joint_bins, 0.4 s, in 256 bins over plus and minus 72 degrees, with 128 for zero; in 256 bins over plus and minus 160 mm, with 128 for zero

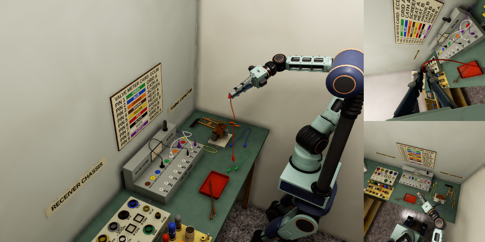R joints 119 42 114 121 26 50 -7, 431 30 489, 48 77 -42, 4 -50 -87, 11. Torso joints 379. Base. Camera -104 1265 1226, 47 -68 -56, -83 -56 0

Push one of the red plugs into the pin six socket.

127 139 115 146 113 108 103 1 128 128 128 128
